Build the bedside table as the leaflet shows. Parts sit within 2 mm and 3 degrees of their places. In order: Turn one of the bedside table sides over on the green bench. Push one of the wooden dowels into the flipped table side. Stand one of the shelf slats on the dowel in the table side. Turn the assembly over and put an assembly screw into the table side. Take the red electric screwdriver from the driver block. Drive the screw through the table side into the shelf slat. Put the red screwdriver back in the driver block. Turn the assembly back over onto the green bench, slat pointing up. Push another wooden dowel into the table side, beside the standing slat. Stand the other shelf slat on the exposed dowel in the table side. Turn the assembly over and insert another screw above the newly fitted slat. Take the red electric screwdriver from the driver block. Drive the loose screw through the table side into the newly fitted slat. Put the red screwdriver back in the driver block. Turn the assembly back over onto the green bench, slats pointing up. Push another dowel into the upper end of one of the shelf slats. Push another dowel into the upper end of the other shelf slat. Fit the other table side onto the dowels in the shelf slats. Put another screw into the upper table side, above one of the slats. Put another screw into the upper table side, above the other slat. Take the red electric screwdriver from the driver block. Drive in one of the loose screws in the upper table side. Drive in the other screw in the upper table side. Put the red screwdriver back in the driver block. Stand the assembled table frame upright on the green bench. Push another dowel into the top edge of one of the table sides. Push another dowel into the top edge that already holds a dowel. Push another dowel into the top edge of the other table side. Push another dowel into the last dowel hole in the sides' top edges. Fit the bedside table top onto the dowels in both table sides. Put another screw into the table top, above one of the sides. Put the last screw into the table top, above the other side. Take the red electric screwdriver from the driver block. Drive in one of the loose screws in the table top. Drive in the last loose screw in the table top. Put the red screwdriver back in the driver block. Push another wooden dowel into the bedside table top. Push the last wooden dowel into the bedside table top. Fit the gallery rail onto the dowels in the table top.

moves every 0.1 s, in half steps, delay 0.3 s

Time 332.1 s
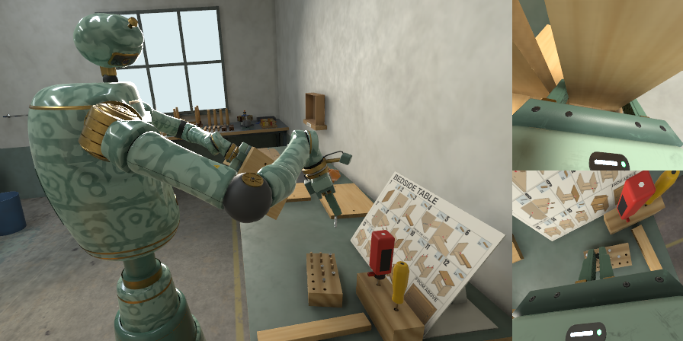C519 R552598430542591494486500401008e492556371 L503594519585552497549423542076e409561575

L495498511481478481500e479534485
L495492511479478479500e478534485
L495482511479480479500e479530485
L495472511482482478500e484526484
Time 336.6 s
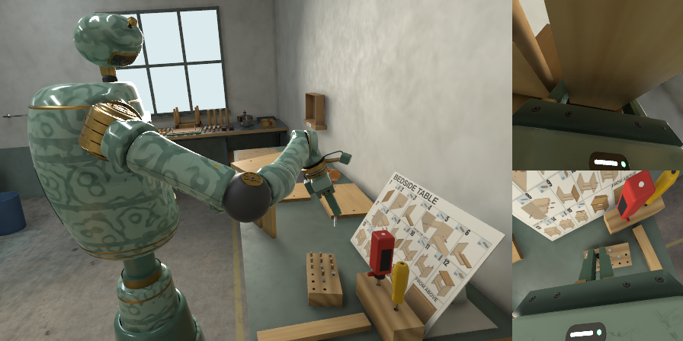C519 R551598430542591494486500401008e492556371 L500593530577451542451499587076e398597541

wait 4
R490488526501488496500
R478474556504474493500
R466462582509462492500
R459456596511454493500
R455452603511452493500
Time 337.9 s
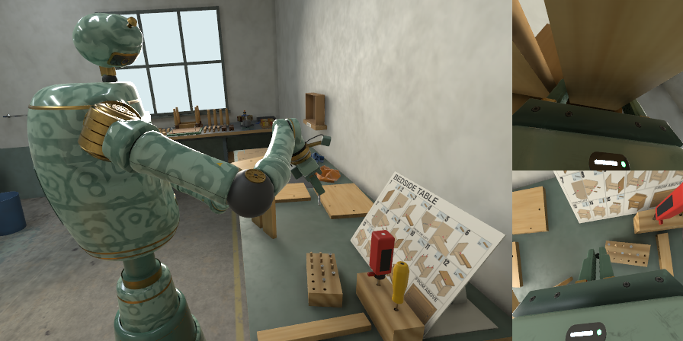C519 R541587455546587519526507404008e494556379 L500593530577451542451499587076e398597541

R439450594503456497500
R437454594503458497500e509490566
R434458590501460498500e507488571
R428468591496460499500e503484578 Le506498502
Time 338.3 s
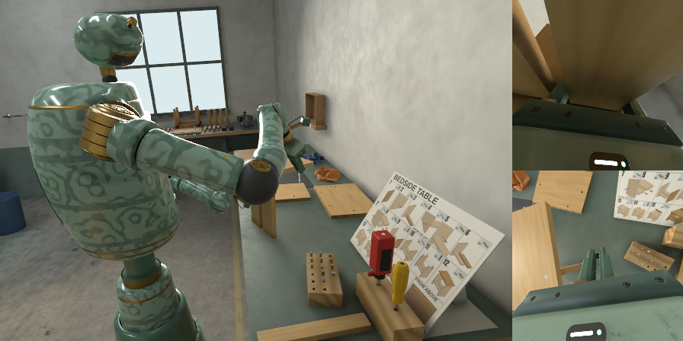C519 R529576476539584537558509419008e497553390 L500593530577451542451499587076e398597541

R426478590494462500500
R422486589491464501500
R421494586489466501500
R421502584487470500500
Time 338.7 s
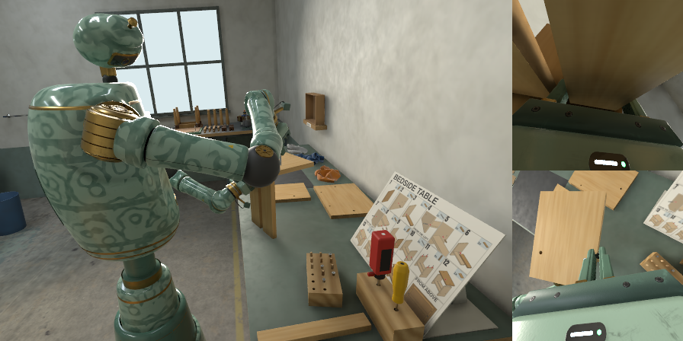C519 R514568497528584546580507440008e498549407 L500593530577451542451499587076e399596541

R422506581488472498500
R431508566488478498500
R447508550490484497500
R473506527496492499500
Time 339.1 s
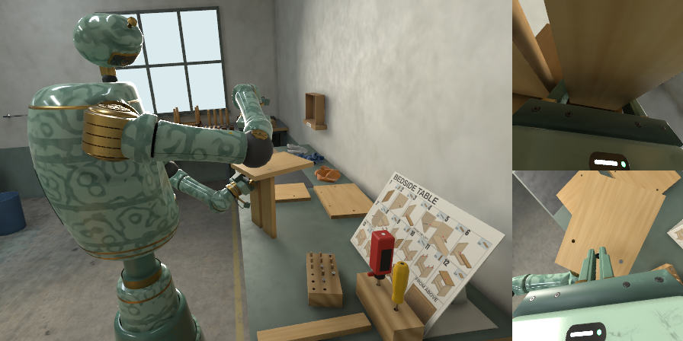C519 R497568516516589543592503461008e494544427 L500593530577451542451499587076e399596541

hold
hold
hold
R499498497
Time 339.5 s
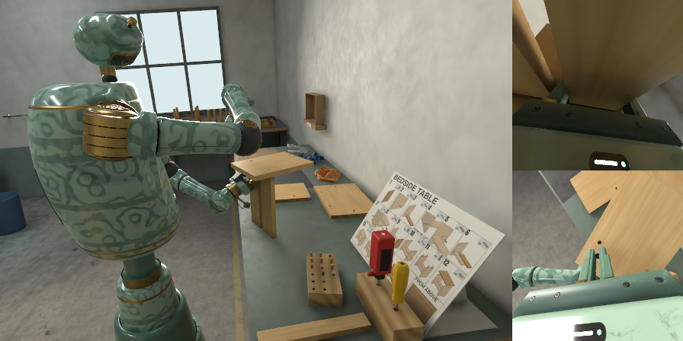C519 R488570525513591540595500470008e490543435 L500593530577451542451499587076e399596541

hold
hold
hold
hold
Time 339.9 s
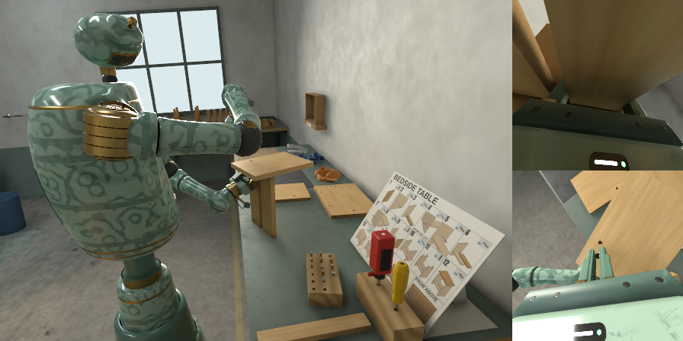C519 R488570525513591540595500470008e490543435 L500593530577451542451499587076e399596541

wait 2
R505504512
R512510523
R513514525502500501500
R512518523
R507522513
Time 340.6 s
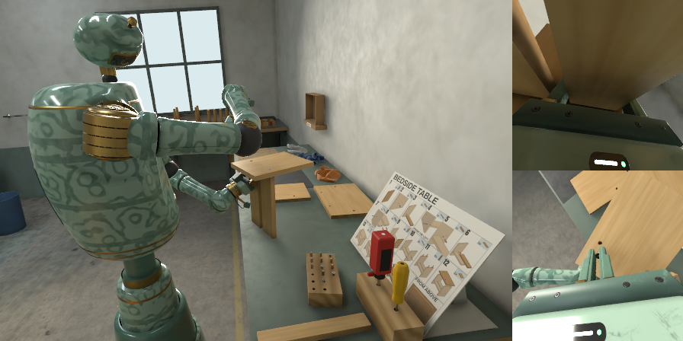C519 R489570527512591540595500470008e489543437 L500593530577451542451499587076e399596541

R501524504
R500524500
R499524497
R499520497e494520498
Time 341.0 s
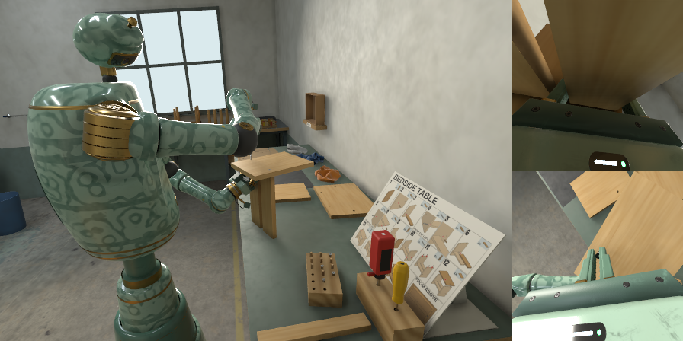C519 R491575531512591540595501470008e487545439 L500593530577452542451499587076e399596541

R498512499
hold
R499502497
hold
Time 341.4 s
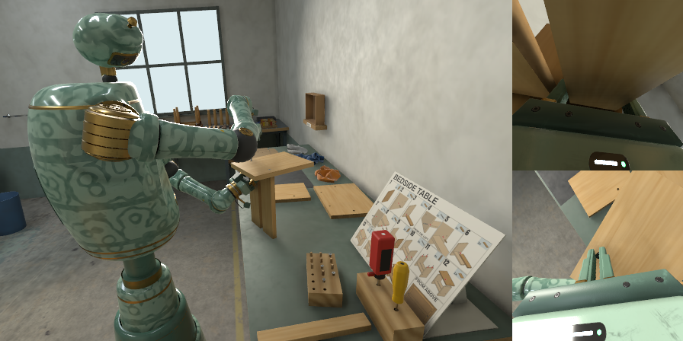C519 R491580531512591541595501470008e486549439 L500593530577452542451499587076e399596541

hold
R500500500
R498500499499500502514
hold
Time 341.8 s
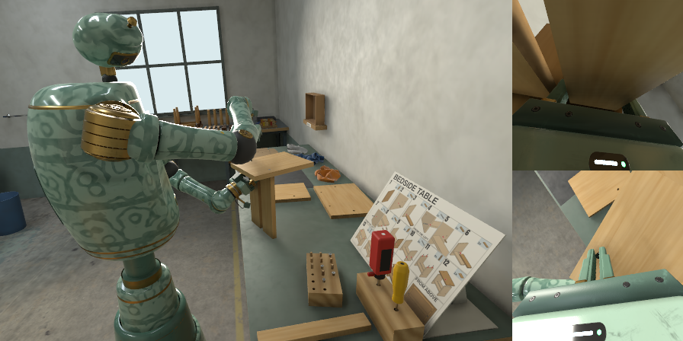C519 R491580531512590541595501470008e486549438 L500593530577451542451499587076e399596541

R500498500
hold
R499494497
R499476497
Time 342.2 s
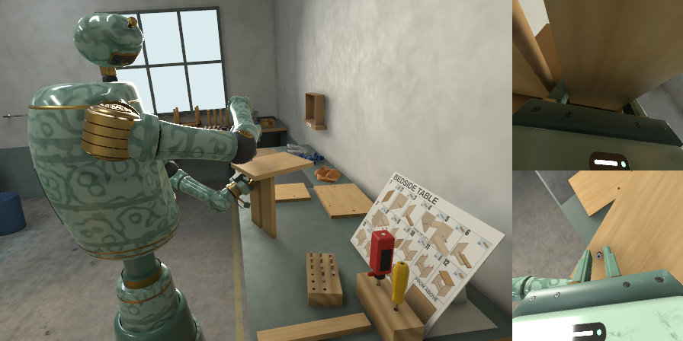C519 R491580531512591541595501470022e486549439 L500593530577451542451499587076e399596541

R504458495502504501500
R524464476514526509500
R548478454527548515540
R560492441532560518540
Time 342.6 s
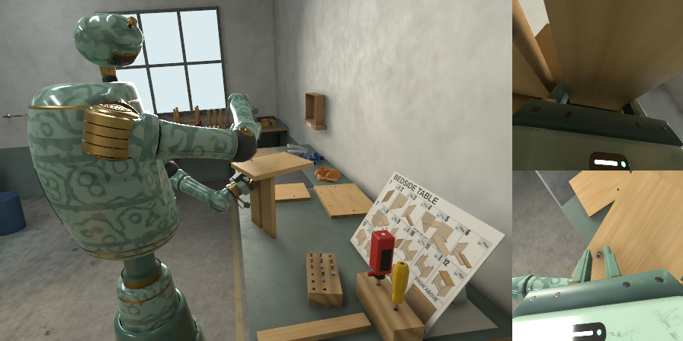C519 R491575530512590541595502469022e487546439 L500593530577451542451499587076e399596541

R563498438531564520533
R562502436531566520500
R561502433531566520500e505546424
R559504431531564520500
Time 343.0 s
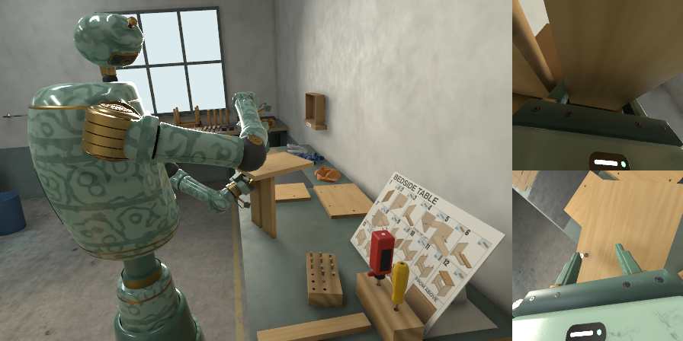C519 R503572519521582553573523436070e493553422 L500593530577452542451499587076e399596541

R559504431531564522500
R558506428531566522500
R557512426528566524500
R553514424528566524500e481536452
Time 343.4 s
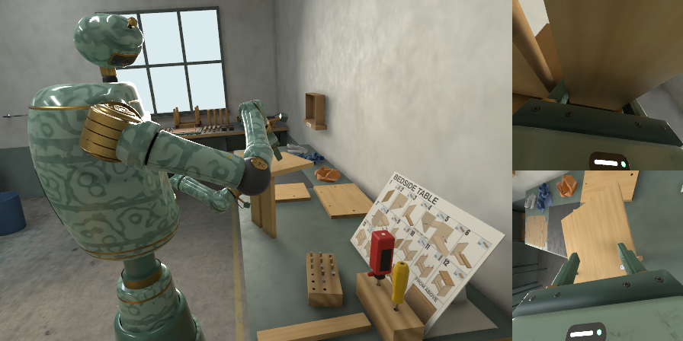C519 R517573504536573558530550419070e493562406 L500593530577452542451499587076e399596542

R552514422528566524500e478536457
R552516420528566524500
R550518419528566524500
R547518418528566524500
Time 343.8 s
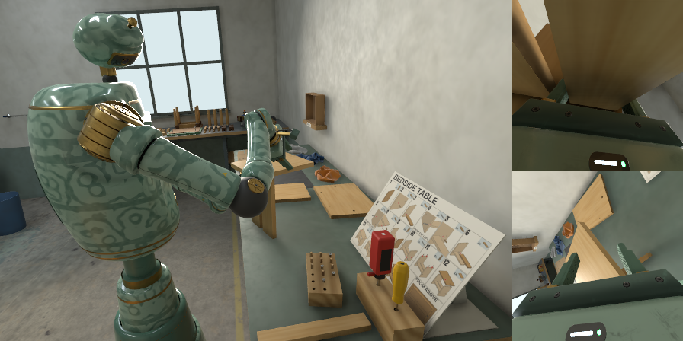C519 R527576490549569553486567427070e491568397 L500593530577452542451499587076e399596542

R545518416531566522500
R546518414531566522500
R544518413530566524500
R540518414531564522500
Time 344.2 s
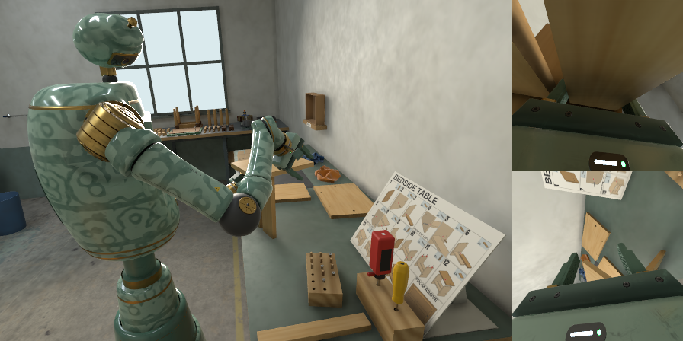C519 R539580469562568540441573467070e485575386 L500593530577452542451499587076e399596541

R538520411531564522500e477522487
R537520409531566522500
R534520410531566520500
R532520411531564520500
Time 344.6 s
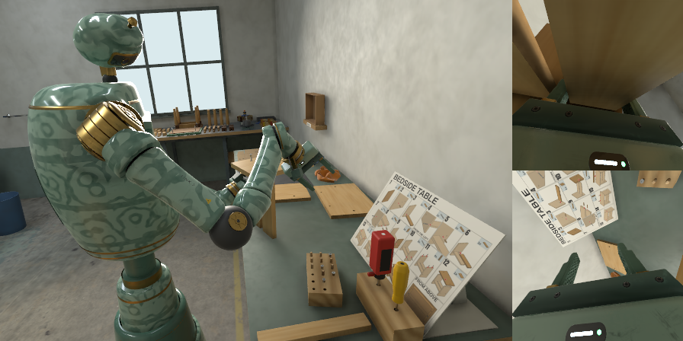C519 R549584450565572525424563517070e480579382 L500593530577452542451499587076e399596541

R532522411533564521500
R528522410534564519500
R526520412534564519500
R526522412533564521500
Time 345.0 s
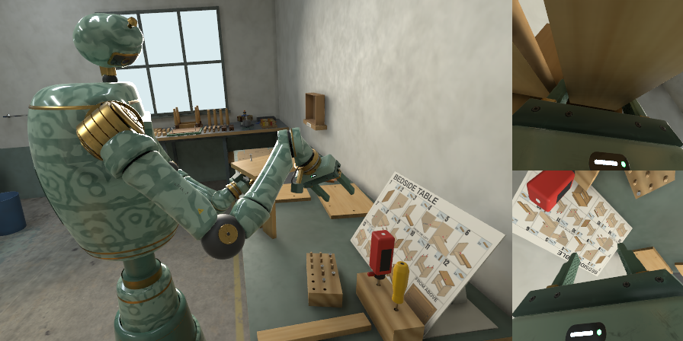C519 R556589430562577512436540566070e477582380 L500593530577452542451499587076e399596541

R524522415532562518500
R518520430529554515500
R513516445521542513500
R507506471511522505500
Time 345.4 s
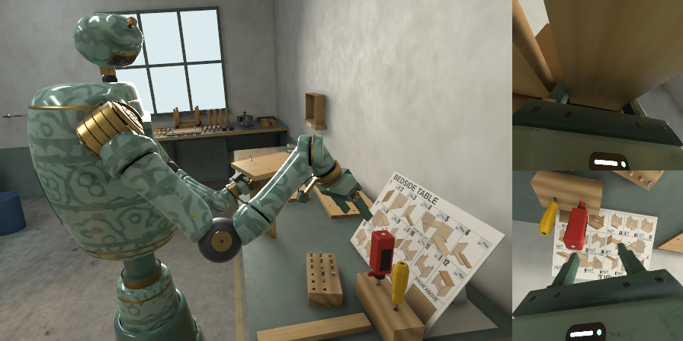C519 R561594414555583506467515593070e476583380 L500593530577452542451499587076e399596541

R503500490504508501500
hold
hold
hold
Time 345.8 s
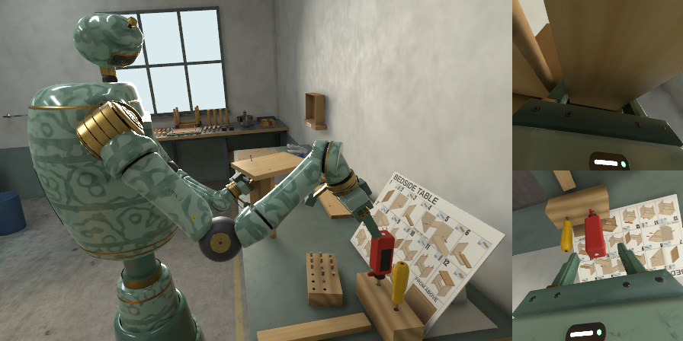C519 R564596404550587504491500600070e476583380 L500593530577452542451499587076e399596541

hold
hold
hold
R498500499
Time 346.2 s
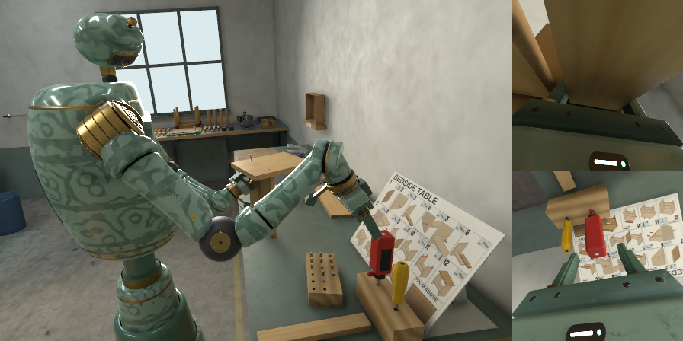C519 R564596404550587504491500600070e476583380 L500593530577452542451499587076e399596541

R500502500
R509516499
R518534497
R528554498
R536564499
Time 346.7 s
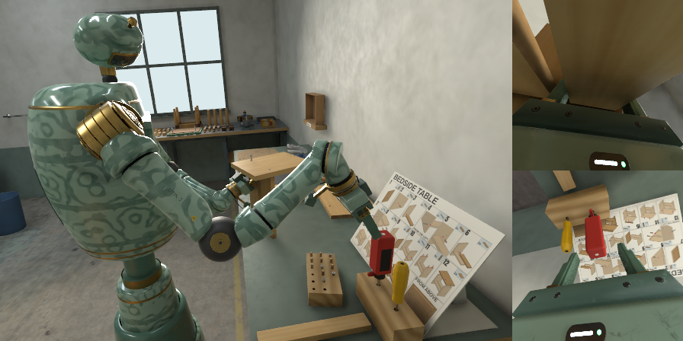C519 R564597404550586504491500600070e476583380 L500593530577451542451499587076e399596541

R535562501
R531556501503500499500
R522542503
R515526500
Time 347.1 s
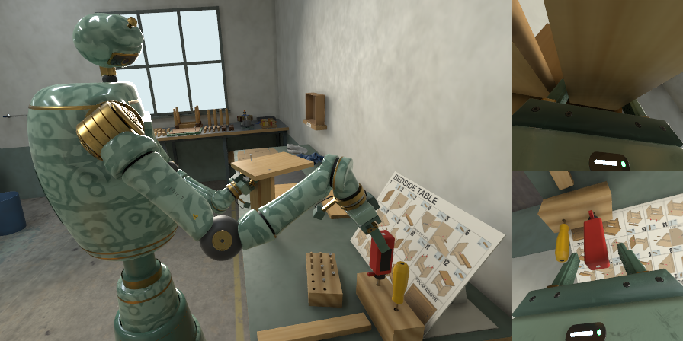C519 R571609404550587504491500600070e477582381 L500593530577452542451499587076e399596541

R508512500
hold
hold
R498498499500500500460
